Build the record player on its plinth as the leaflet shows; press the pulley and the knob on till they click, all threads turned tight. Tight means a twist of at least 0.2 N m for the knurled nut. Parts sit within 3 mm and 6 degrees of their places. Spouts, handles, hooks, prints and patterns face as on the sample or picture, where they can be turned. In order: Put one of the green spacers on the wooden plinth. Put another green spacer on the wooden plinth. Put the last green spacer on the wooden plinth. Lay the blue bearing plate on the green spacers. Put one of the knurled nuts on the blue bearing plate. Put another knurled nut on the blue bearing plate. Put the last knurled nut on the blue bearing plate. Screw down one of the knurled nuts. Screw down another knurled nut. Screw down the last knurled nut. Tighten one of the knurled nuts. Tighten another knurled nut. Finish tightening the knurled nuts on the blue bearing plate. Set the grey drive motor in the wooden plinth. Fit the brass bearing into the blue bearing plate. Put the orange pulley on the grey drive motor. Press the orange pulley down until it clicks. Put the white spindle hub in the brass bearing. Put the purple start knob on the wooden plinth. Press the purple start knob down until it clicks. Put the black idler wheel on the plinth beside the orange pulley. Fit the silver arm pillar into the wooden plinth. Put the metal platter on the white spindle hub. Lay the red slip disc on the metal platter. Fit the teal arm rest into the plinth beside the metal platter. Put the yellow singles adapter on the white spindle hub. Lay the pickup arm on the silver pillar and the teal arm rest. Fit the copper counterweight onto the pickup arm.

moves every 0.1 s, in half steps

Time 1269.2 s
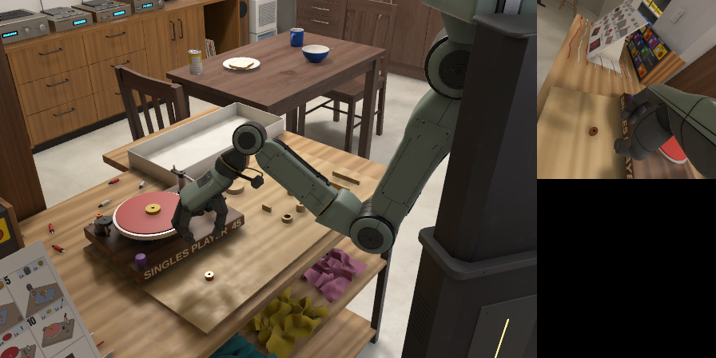C530 R464684498499600501405499469042t519526648i531587650m508587649r486549579e562665487

R520564443498508498500
R515550457498506498500
R510530475
R505514490
hold
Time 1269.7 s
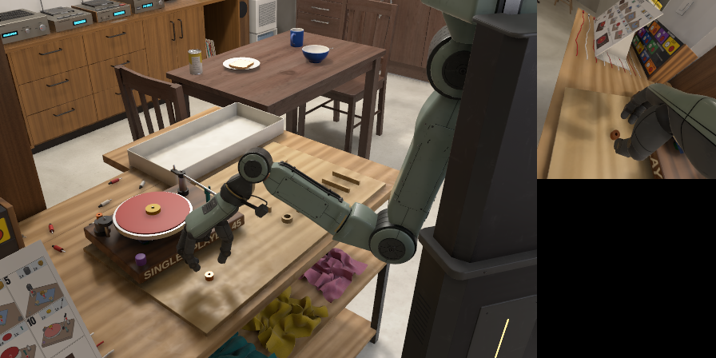C530 R467694490500600501404500472042t519526648i531587650m508587649r486549579e571668481

hold
R500502500
R498522502t500503500i500496500m500497500
R498544504t500504500i500495500m500496500
R498548504t500504500i500495500m500496500
R500538502t500503500i500495500m500496500
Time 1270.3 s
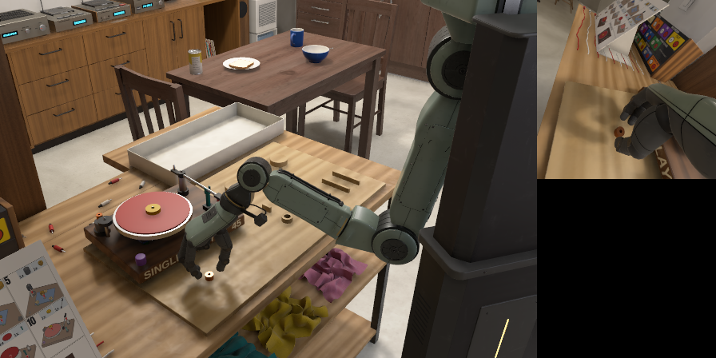C530 R466702491500600500404501472034t520529648i531582650m508583649r486549579e573668481

R500520500t500503500i500495500m500496500
R500506500t500503500i500495500m500496500
Rt500503500i500495500m500496500
Rt500503500i500495500m500496500
Rt500503500i500494500m500496500
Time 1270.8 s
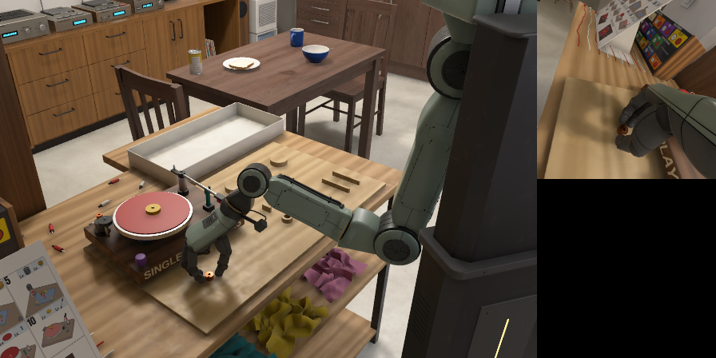C530 R466704491500600500404500472023t520533648i531575650m508577650r486549579e574668480

Rt500504500i500494500m500496500
Rt500504500i500494500m500496500
Rt500504500i500494499m500496500
Rt500499500i500499499m500496500
Rm500496500
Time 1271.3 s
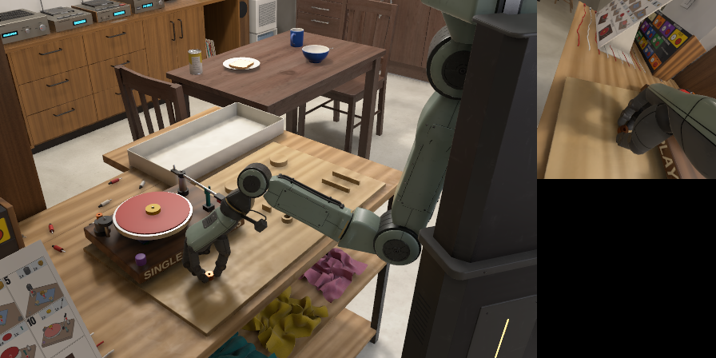C530 R466704491500600500404500472013t520537649i531568650m508571650r486549579e574668480

Rm500496500
Rt500504500i499499500m500499500
Rt501510498i499496499m500498498r500500498
Rr500500496
R500496500t501509498i499495499m500496498
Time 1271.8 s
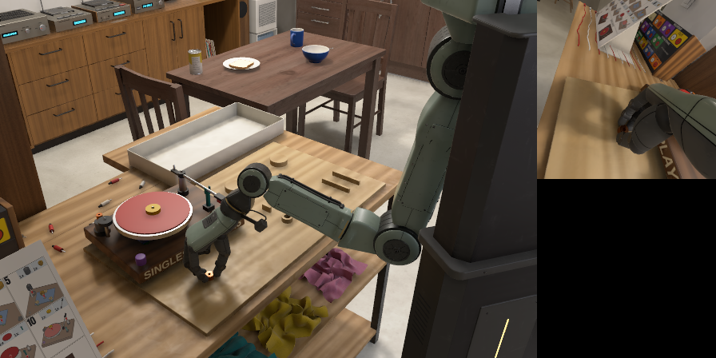C530 R466704491500600500404500472011t520538648i531568650m508569649r487549577e574668480

R500472502t501510497i499494498r500500497
R495446510m500495498r500500497
R488430531498500500500t501511497i499493498r500500497
R480424553t501510497i498494498r500501497
R474420562t501512497i498493498r500501497
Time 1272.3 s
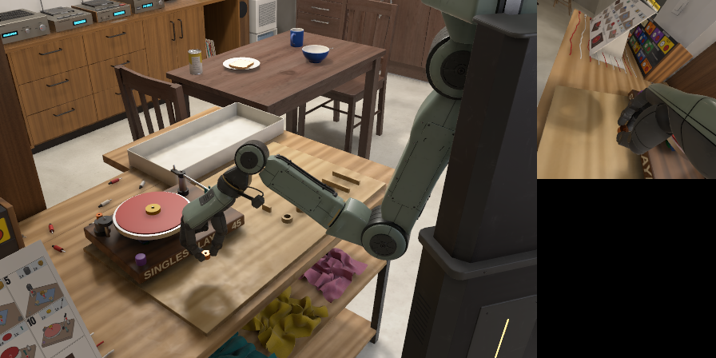C530 R464690497500600500404499472010t520539648i531568650m508569649r487549572e566667484

R473422566t501514496i498492497m499494497r500501497
R473428572t501512497i499493498m499495498r500501497
R470434578t501510497i499494497m500496498
R466446584t501511497r500501498
R463462592t501513496i498493497m500495498r500501499
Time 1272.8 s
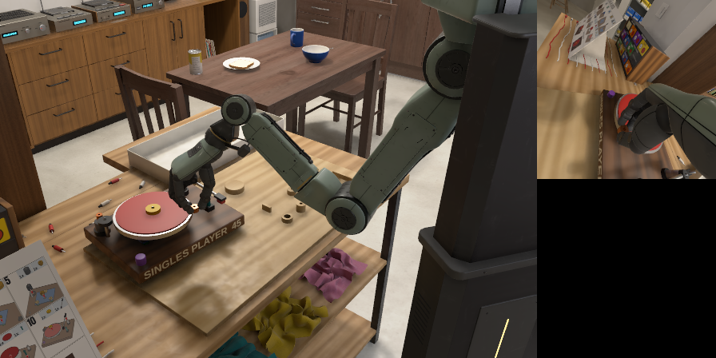C530 R455671518500600499404500472010t519539648i531568649m508569649r486551568e547659498

R461478595t502514495i498492497m500494497
R461488597t502515495i498491497
R461496597
R461500597
R461500597
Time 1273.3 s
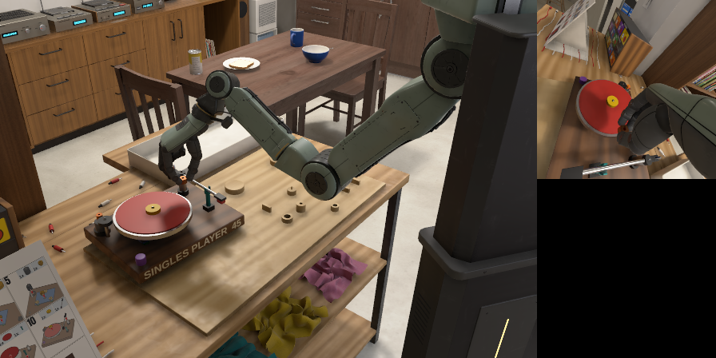C530 R444668545501600499404500472010t520539648i531568650m508569649r486552568e535646514

R461498597
R463500592
R466500586
R471500572
R476500556
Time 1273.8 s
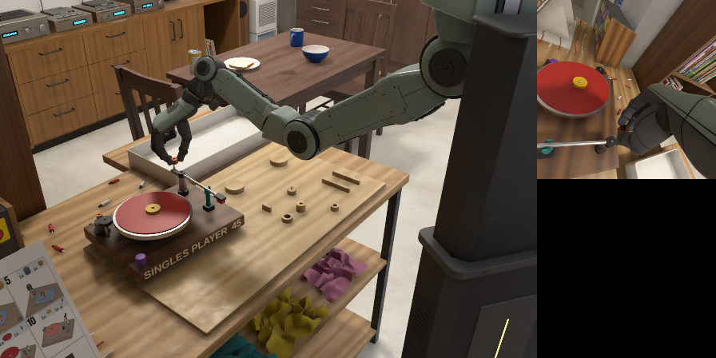C530 R434668570501600499404500472010t520539648i531568650m508569649r486552568e526628529

R485500535
hold
Rt502514496m499494498
Rt501509498i499493498m499496499
R500502500502500500500
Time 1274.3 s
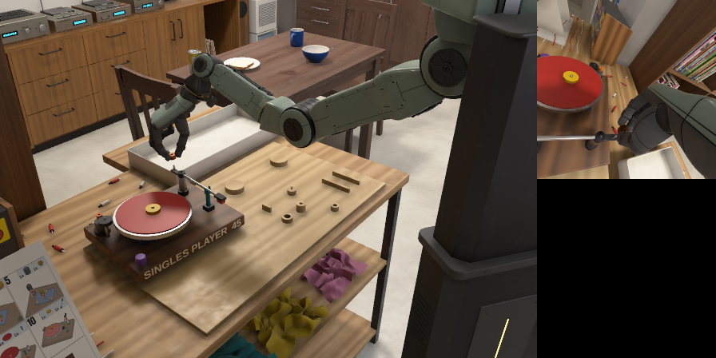C530 R432667574500600499404500472010t519539648i531568650m508568649r486552568e524624532

R502512500
R504524500
R504526498
R502520498
R500516500
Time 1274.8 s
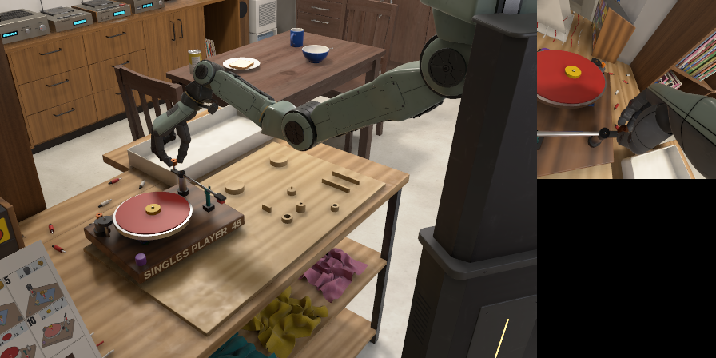C530 R433673574500600500404500472010t519538648i531567650m508568649r486552568e525626531

R500516500
R500512500
R500508500t502512496
Rt503514496i498493497m500496498
Rt503515496i498492497m500495498
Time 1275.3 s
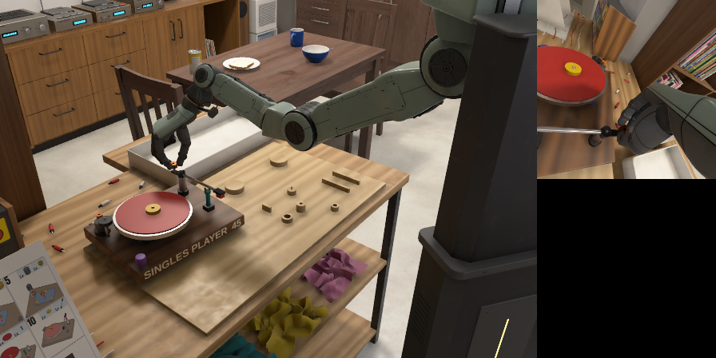C530 R433675574500600500404500472009t519539648i531567650m507568649r486552568e525626531

hold
R500508498i498491497
R500518498
R500522498500500500500
R500520498
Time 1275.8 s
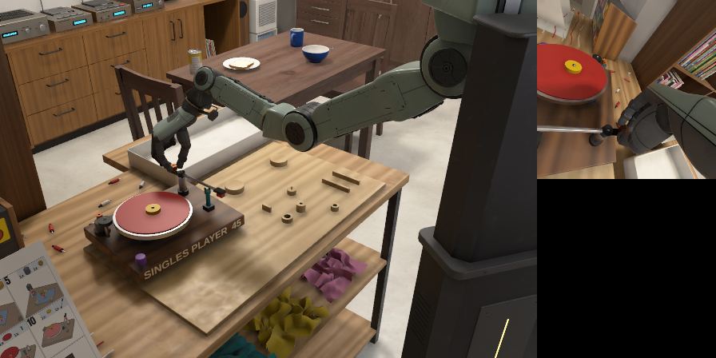C530 R433677574500600500404500472009t519539648i531567650m508568649r486552568e525626531

hold
R500508498
hold
R502508498
hold
R502510498
R500512498
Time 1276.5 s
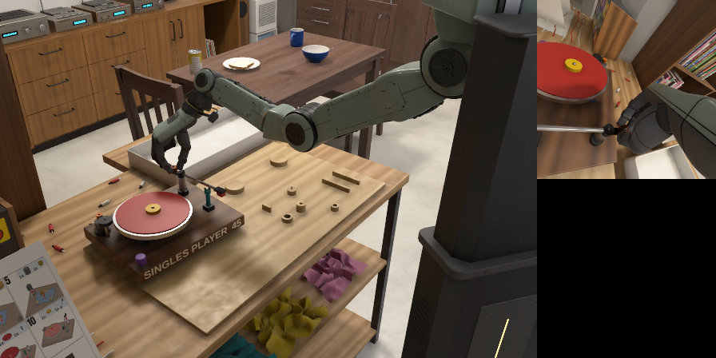C530 R433678574500600500404500472009t519540648i531567650m508569649r486552568e525626531

hold
R502512498
hold
hold
R502504498
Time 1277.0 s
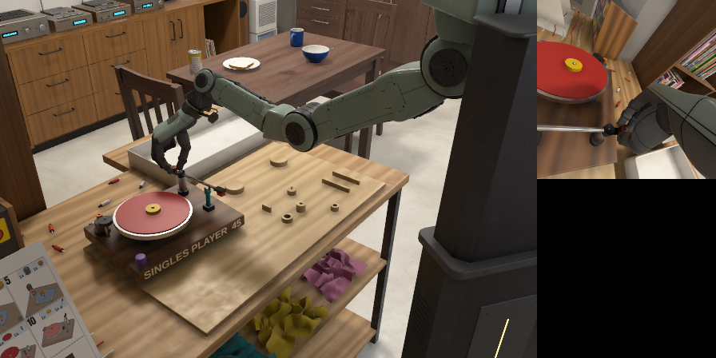C530 R433678574500600500404500472009t519540648i531567650m508569649r486552568e525626531

R502500498
R500500498
hold
hold
hold
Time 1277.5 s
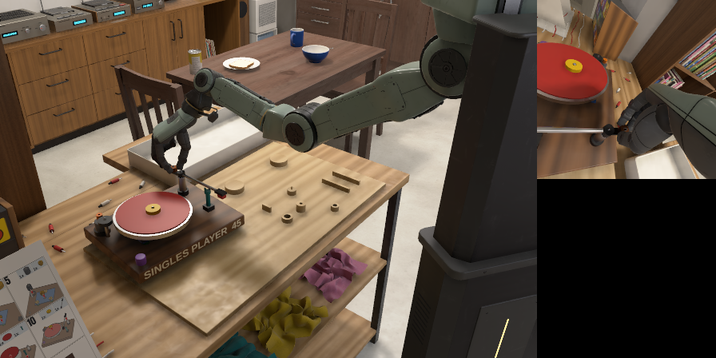C530 R433678574500600500404500472009t519540648i531567650m508569650r486552568e525626531

hold
Rt501507498i499495498m500497499
Rt500501500i500499500m500499500
Rt500499500i500501500m500501500
R502500500
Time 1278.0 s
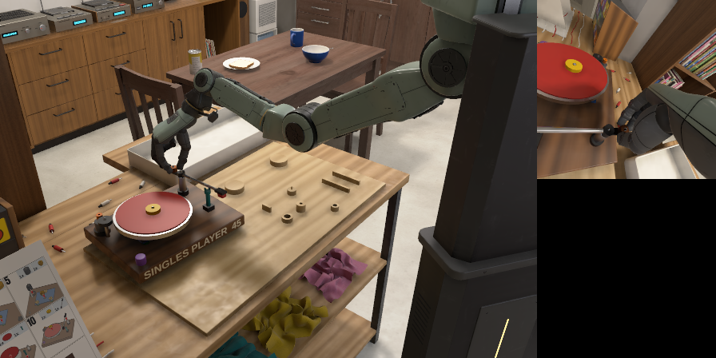C530 R433678574500600500404500472011t519538648i531568650m508570650r486552568e525626531

Rt500499500i500501500m500501500
Ri500501500m500501500
Rt500495500i500506500m500506500r500500501
R500496500t501491500i500513500m500512500r500498505
R500476498t501489500i500515499m500515499r500497508
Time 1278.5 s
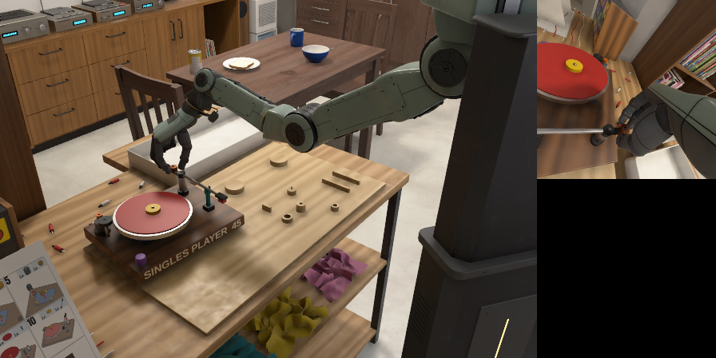C530 R433678574500600500404500472024t519533648i531575650m508576650r486551569e525627531

R502454496500504500500t500489500i500513500m500512500r500497508
R513456487500516496500t500494500i500507500r500499506
R524470476501528492500t500498500r500500504
R530482468501536490500t500501500m501500500
R537490465501544488500
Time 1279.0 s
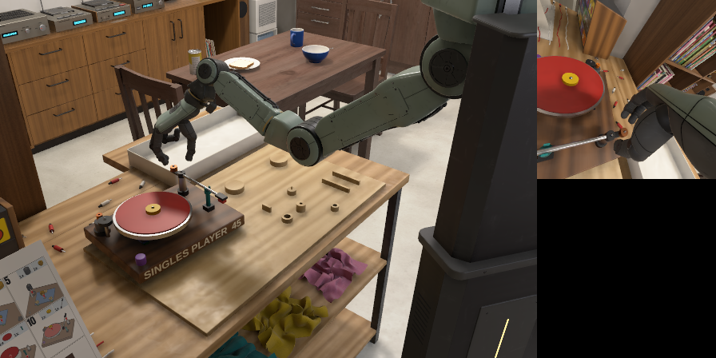C530 R438668569504600500401504491045t519524648i531588650m508588650r487548579e528635525

R541498461499548486500
R543500459499550486500
R543502459497550486500
R543502459495550486500
R541502461495550486500
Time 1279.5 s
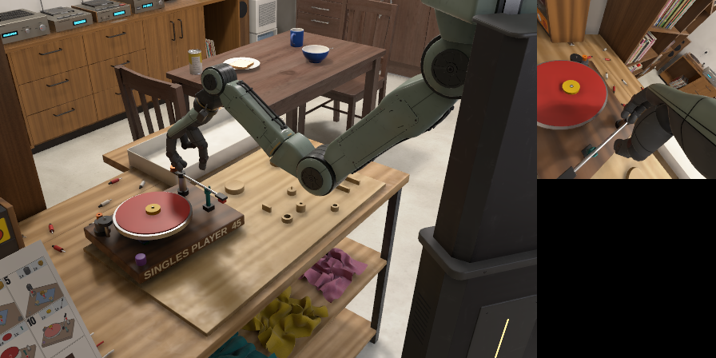C530 R450668558515599494409516537044t519525648i531588650m509588650r486548579e534646513

R541502463493548485500
R538500467493544487500
R530500472495534490500
R521500481494522494500
R511502493496510496500
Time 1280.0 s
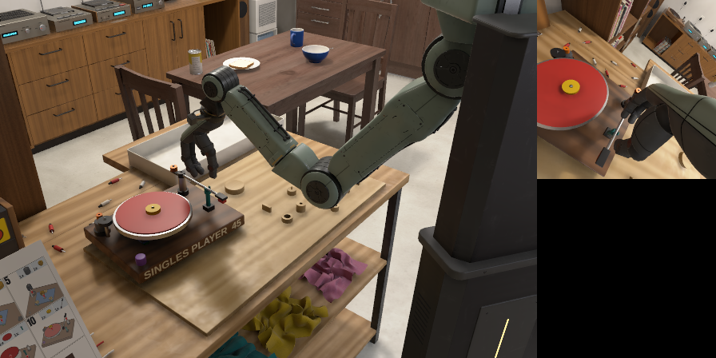C530 R459668549519596482429526566044t519525648i531588650m509588650r486548579e536650507

hold
hold
R498500500500500500500
hold
R500504498
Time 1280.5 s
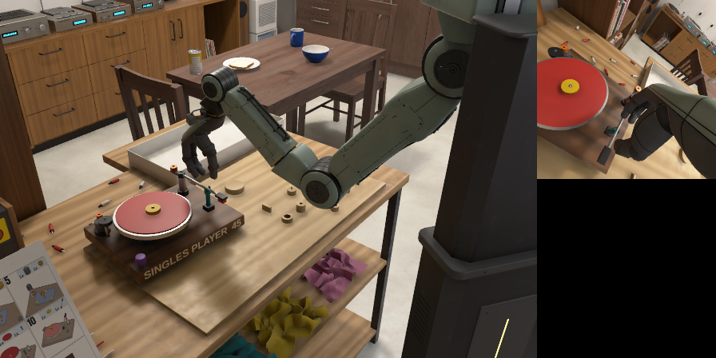C530 R459668549520596481430527566044t519525648i531588650m509588650r486548579e535650507

R502520498
R502528500
R500524500
R498514500
R500512500
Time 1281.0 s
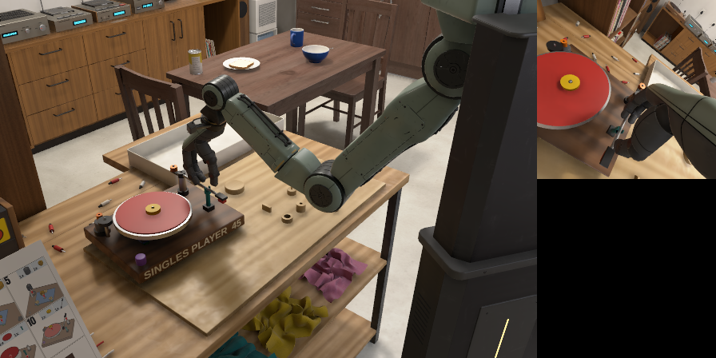C530 R459674549520596481430528566044t519525648i531588650m509588650r486548579e537651505

R500512500
R500512500
R500510500
hold
hold
hold
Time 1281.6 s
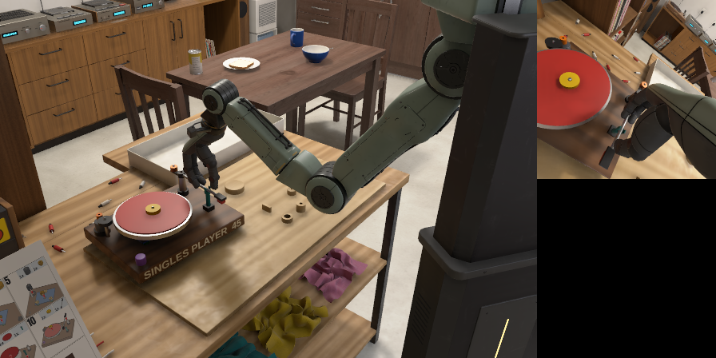C530 R459676549520596481430527566044t519525648i531588650m509588650r486548579e538652505

R506476504502500502500
R515452511508500507500
R532440526517500517500
R549440538522500524500
R548450535523500522500
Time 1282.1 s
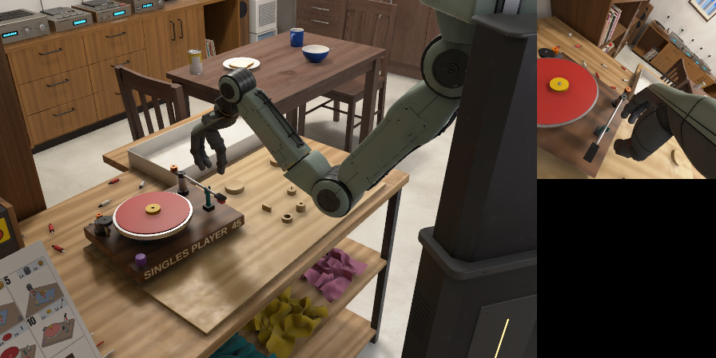C530 R465664555508599492428511569044t519525648i531588650m509588650r486548579e544655505

R534466526517500517500
R517484515509500509500
R504496504
hold
hold
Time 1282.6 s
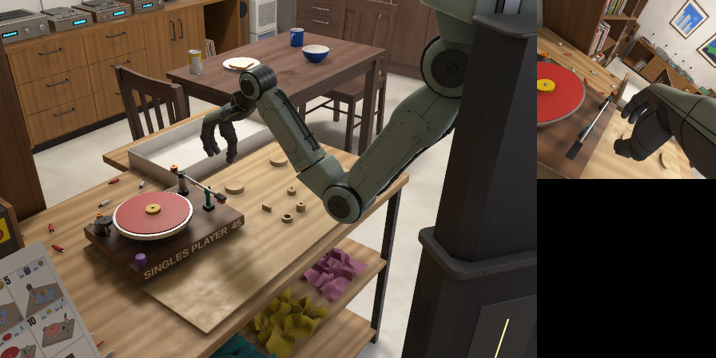C530 R470659559500600501428500569044t519525648i531588650m509588650r486548579e549658503

hold
hold
hold
hold
hold
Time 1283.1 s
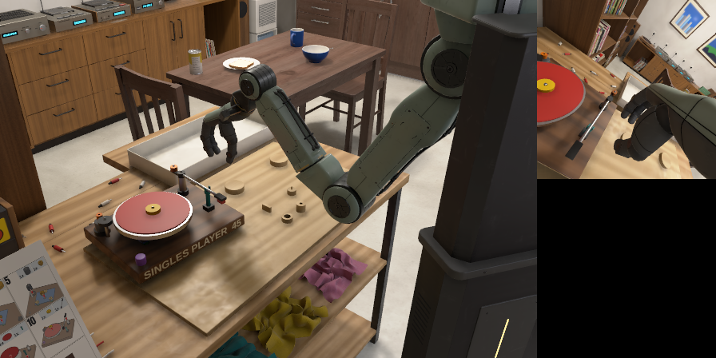C530 R470659559500600501428500569044t519525648i531588650m509588650r486548579e549658504

hold
hold
hold
hold
hold
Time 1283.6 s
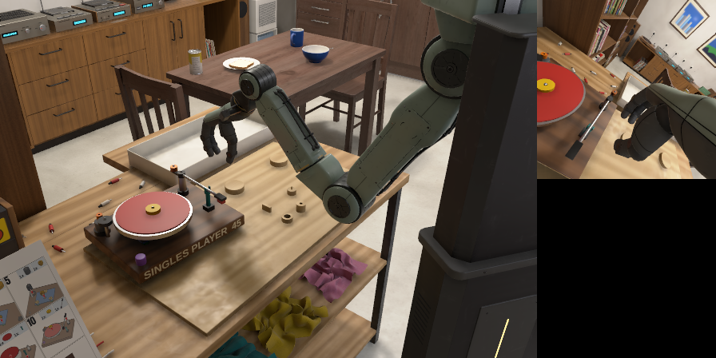C530 R470659559500600501428500569044t519525648i531588650m509588650r486548579e549658504

done
